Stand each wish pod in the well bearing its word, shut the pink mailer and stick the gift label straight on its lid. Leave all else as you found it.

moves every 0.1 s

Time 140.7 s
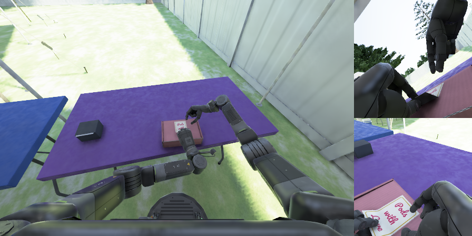C549 R520641370451578461434497575017t515524624i515570626m506543574r491540566l479539560e575602296 L510648352473562574520579442000t515457624i516447625m506455563r490457556l478458551e454620278 E500549

R480505498
R474507496
R475506495
R478509494501500500500
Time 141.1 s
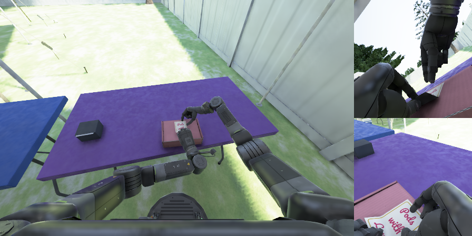C549 R512644369451578460434497575017t515524624i515570626m506543574r491540566l479539560e571604296 L510648352473562574520579442000t515457624i516447625m506455563r490457556l478458551e454620278 E500549

R482512496
R489515498
R495514498
R498508499
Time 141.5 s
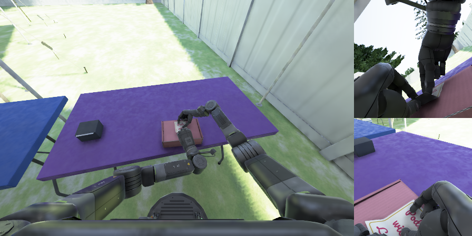C549 R508649368451578461434496575017t516524624i515570626m506543574r491540566l479539560e567605296 L510648352473562574520579442000t515458624i516447625m506455563r490457556l478458551e454620278 E500549

R500504498t499500500
hold
Ri500500499
R499503498t498501500
